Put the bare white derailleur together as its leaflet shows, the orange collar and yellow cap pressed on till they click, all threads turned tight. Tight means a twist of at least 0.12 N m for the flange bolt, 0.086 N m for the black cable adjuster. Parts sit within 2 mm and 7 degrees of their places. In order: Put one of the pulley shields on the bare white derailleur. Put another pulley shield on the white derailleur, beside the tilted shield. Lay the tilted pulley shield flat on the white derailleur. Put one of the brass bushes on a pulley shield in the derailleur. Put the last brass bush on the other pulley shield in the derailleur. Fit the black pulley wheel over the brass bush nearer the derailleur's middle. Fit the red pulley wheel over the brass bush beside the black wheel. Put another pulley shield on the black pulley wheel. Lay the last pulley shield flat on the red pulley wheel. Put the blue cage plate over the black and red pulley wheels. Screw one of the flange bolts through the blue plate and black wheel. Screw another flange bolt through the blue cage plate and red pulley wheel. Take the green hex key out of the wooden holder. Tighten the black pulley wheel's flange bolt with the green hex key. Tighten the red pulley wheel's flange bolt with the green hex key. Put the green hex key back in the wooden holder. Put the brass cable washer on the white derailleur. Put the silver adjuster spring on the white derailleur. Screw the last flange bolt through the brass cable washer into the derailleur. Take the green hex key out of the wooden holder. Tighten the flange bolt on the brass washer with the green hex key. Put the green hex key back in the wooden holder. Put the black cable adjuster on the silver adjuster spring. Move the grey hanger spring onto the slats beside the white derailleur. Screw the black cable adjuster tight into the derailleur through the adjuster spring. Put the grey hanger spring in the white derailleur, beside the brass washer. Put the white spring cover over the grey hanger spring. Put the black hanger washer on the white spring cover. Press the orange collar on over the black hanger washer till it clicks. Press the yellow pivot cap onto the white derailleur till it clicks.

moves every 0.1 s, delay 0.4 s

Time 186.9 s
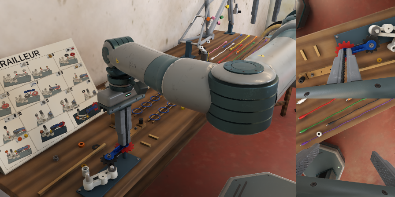C527 R652578624500600500593500537128e728547623 L483618415500600500432500427006e536547349

hold
hold
L501497500
L501493500
L500492500500488500500
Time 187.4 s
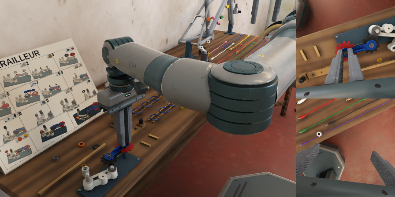C527 R652578624500600500593500537128e728547623 L483618415500600500432500427012e536547350

L500494500500467500500
L500497499500446500500
L501499499500435500500
L501499499500430500500
L501499500500429501500
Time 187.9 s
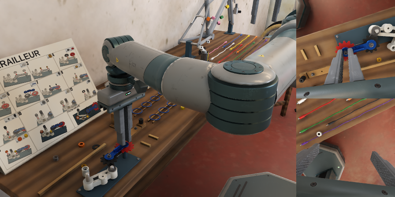C527 R652578624500600500593500537128e728547623 L482616415500600500437500423012e536547350

L501499500500429501500
L501499500500429500500
L501499499500429500500
L501499499500429500500
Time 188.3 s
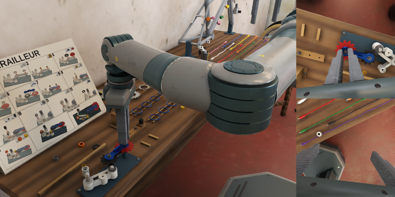C527 R652578624500600500593500537128e728547623 L482616415500600500493500400012e536547350

L501500499500429500500
L501499500500429500500
L500499500500429500500
L501499500500429500500
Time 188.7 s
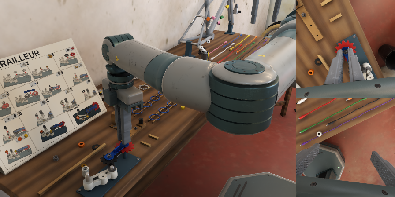C527 R652578624500600500593500537128e728547623 L482616415500600500575500433012e536546349

L501499500500429500500
L501499500500429500500
L501499499500429500500
L501499499500429500500
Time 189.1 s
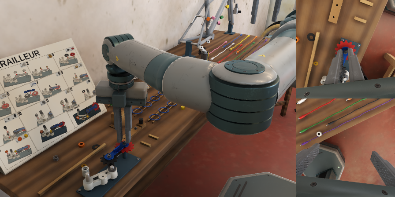C527 R652578624500600500593500537128e728547623 L483616415500600500600500498012e536546349

L500499500500429500500
L501500500500429500500
L501500500500429500500
L501499499500429500500
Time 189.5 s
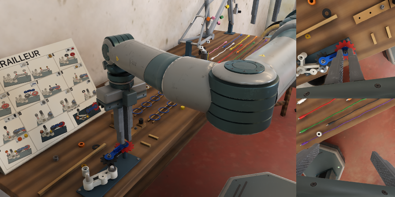C527 R652578624500600500593500537128e728547623 L483616415500600500563500578012e536546349

L501499499500429500500
L501499499500429500500
L500499500500429500500
L500499500500429501500
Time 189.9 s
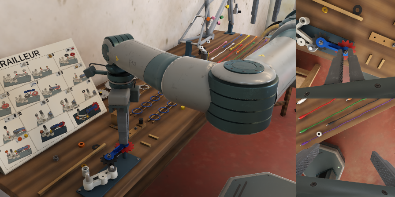C527 R652578624500600500593500537128e728547623 L483616415500600500497500600012e536546350

L501499500500429501500
L501499500500429501500
L501501500501441500500
L501505499501463500500
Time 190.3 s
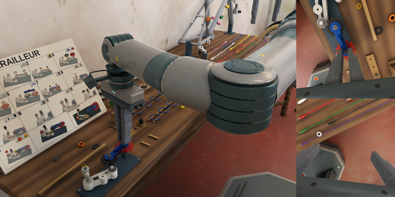C527 R652578624500600500593500537128e728547623 L482616415500600500419500559012e536546350

L501507499500483500500
hold
hold
hold
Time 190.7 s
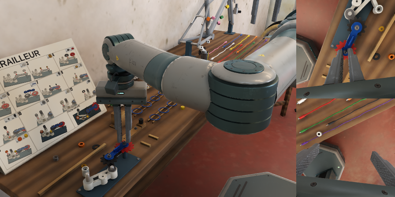C527 R652578624500600500593500537128e728547623 L483616416500600500401500489012e536546349

L501499500500500500488
hold
hold
hold
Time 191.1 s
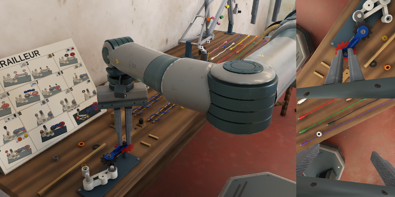C527 R652578624500600500593500537128e728547623 L483618415500600500402500480012e536547350

L501499500501512500500
L501499500501534500500
L501499500500554500500
L501499500500566500500
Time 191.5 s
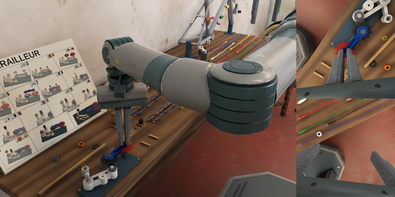C527 R651578624500600500593500537128e728547623 L482618415500600499402500480007e536547350

L501499500500570500500
L501499500500571500500
L501499500500572500500
L501499500500572500500
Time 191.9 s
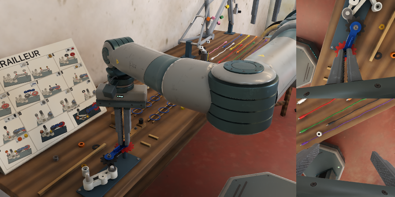C527 R652578624500600500593500537128e728547623 L482618415500600500402500519007e536546349

L501499500500572500500
L501499500500571500500
L501499500500571500500
L501499500500572500500
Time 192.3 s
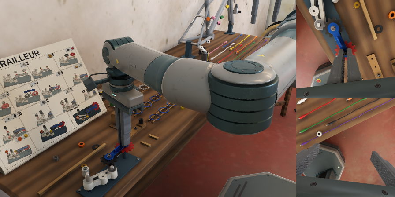C527 R652578624500600500593500537128e728547623 L482618415500600500455500589007e536546349

L501499500500572500500
L501499500500572500500
L501499500500572500500
L501499500500572500500
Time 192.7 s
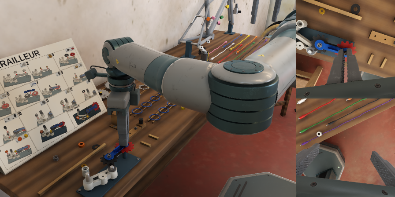C527 R652578624500600500593500537128e728547623 L482618415500600500533500594007e536546349

L501499500500571500500
L501499500500571500500
L501499500500571500500
L501499500500572500500
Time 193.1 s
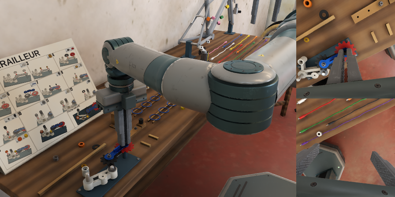C527 R652578624500600500593500537128e728547623 L482618415500600500592500540007e536546349

L501499500500572500500
L501499500500572500500
L501499500500572500500
L501499500501572500500
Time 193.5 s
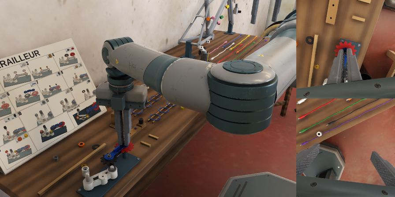C527 R652578624500600500593500537128e728547623 L482618415500600500592500461007e536546350

L501499500501571500500
L501499500501571500500
L501499500500571500500
L501499500500572500500
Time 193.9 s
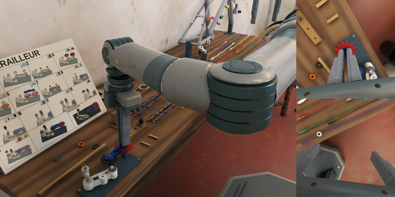C527 R652578624500600500593500537128e728547623 L482618415500600499544499410007e536546350

L501498500500560500500
L501498500500538500500
hold
hold
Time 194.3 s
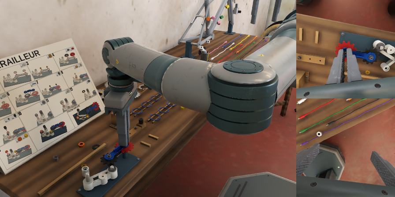C527 R652578624500600500593500537128e728547623 L482618415500600500465500406007e536546349

hold
hold
hold
hold
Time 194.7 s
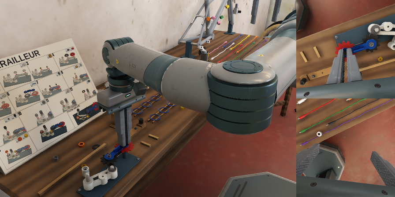C527 R651578624500600500593500537128e728547623 L482618415500600500429500430007e536546350

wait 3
L501497500500500500510
L501497500500500500505
hold
hold
L501498500
L501494500
L501492500500488500500
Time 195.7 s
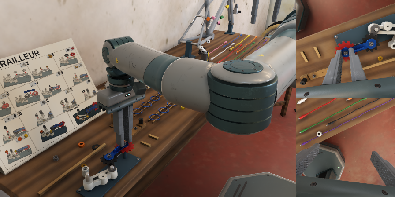C527 R652578624500600500593500537128e728547623 L483618415500600500429500430012e536546350

L501494500500467500500
L501497499500446500500
L501499499500434500500
L500499499500430500500
L501499499500429501500
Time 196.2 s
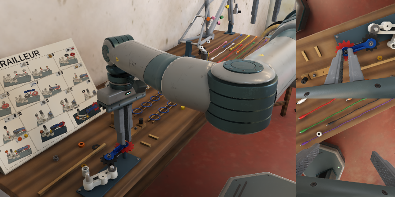C527 R652578624500600500593500537128e728547623 L483616416500600500433500426012e536546350

L501499500500428501500
L501499500500428500500
L501499500500428500500
L500499500500429500500
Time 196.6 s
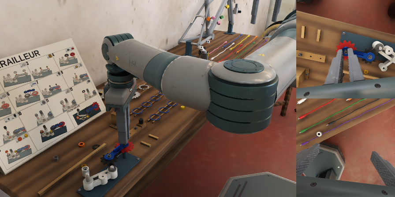C527 R652578624500600500593500537128e728547623 L483616415500600500499500400012e536546350

L501499499500429500500
L501499499500429500500
L501499499500428500500
L501499500500428500500
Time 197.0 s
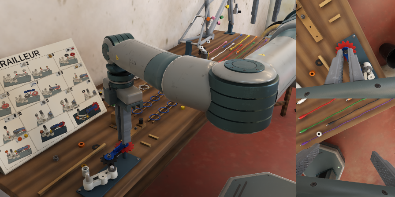C527 R652578624500600500593500537128e728547623 L483616416500600500565500424012e536546349

L501499500500428500500
L501500500500429500500
L501500500500429500500
L501499499500429500500
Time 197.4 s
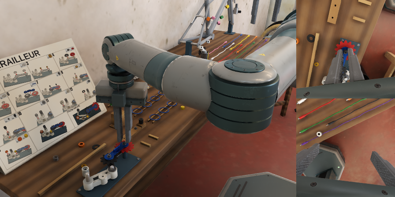C527 R652578624500600500593500537128e728547623 L483616415500600500600500495012e536546349

L500499500500428500500
L500499500500428500500
L501499500500428500500
L501499499500429500500
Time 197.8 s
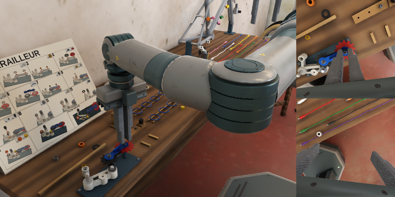C527 R652578624500600500593500537128e728547623 L483616416500600500572500569012e536546349

L501499499500429500500
L501499499500429500500
L501499500500428500500
L501499500500428500500
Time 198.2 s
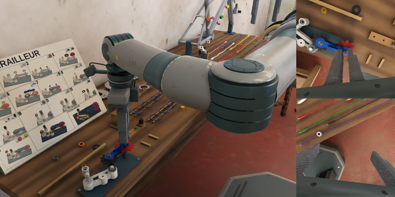C527 R652578624500600500593500537128e728547623 L483616416500600500499500600012e536546350

L501500500500428500500
L501500499500429501500
L501502499500441501500
L500505499500462501500
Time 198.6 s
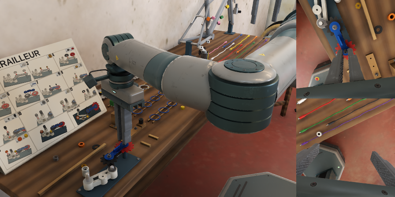C527 R652578624500600500593500537128e728547623 L483616416500600500420500560012e536546350

L500506500
L500505500
hold
hold
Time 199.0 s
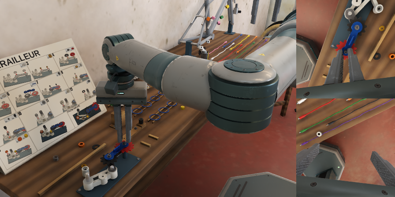C527 R652578624500600500593500537128e728547623 L483616415500600500401500490012e536546349

L501499500500500500488
hold
hold
hold
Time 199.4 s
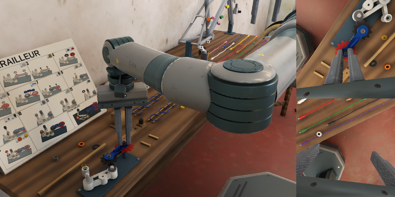C527 R652578624500600500593500537128e728547623 L482618416500600500402500480012e536546350

L501499500500513500500
L501499500500534500500
L501499500500555500500
L501499500500566499500
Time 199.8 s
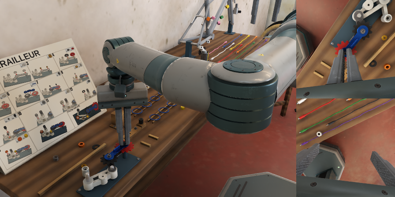C527 R651578624500600500593500537128e728547623 L482618416500600500402500480006e536546350

L501499500500570499500
L501499500500571499500
L501499500500572500500
L501499500500572500500
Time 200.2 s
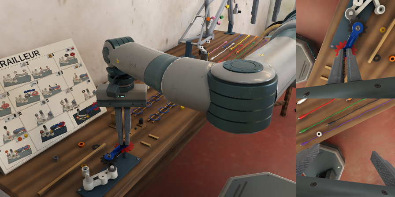C527 R652578624500600500593500537128e728547623 L482618416500600500400500510006e536546350

L501499500500572500500
L501499500500571500500
L501499500500571500500
L501499500500571500500
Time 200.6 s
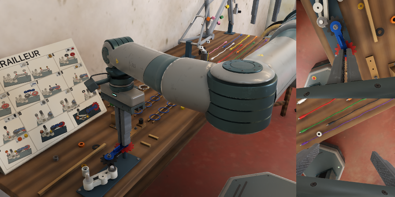C527 R652578624500600500593500537128e728547623 L483618415500600500438500578006e536546350

L501499500500572500500
L501499500500572500500
L501499500500572500500
L501499501500572500500
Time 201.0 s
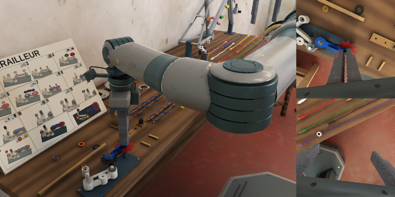C527 R652578624500600500593500537128e728547623 L483618415500600500514500599006e536546350

L501499501500572500500
L501499501500572500500
L501499501500571499500
L501499501500571499500
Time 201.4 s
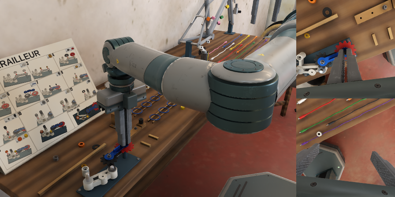C527 R651578624500600500593500537128e728547623 L483618415500600500582501557006e536546349

L501499501501571499500
L502499501501572500500
L502499501501572500500
L502499501501572500500
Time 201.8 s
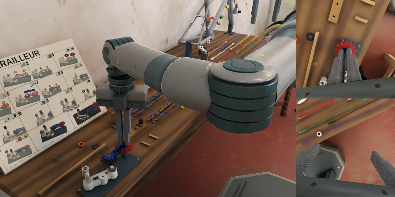C527 R651578623500600500593500537128e728547623 L482618415500600499598500479006e536546350

L502499500500572500500
L502499500500572500500
L502499500500572500500
L502499500500571499500
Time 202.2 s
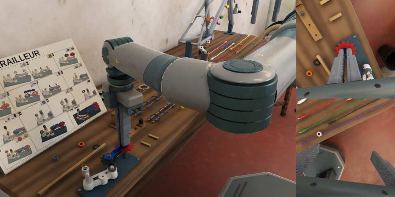C527 R651578623500600500593500537128e728547623 L482618415500600500543500410006e536546350

L502499500500559499500
L502499500500538499500
hold
hold
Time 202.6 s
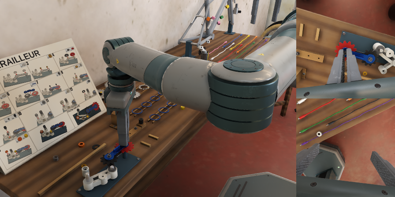C527 R651578624500600500593500537128e728547623 L482618415499600500473500404006e536546349

hold
hold
L502499500500499500510
L502499500500499500506
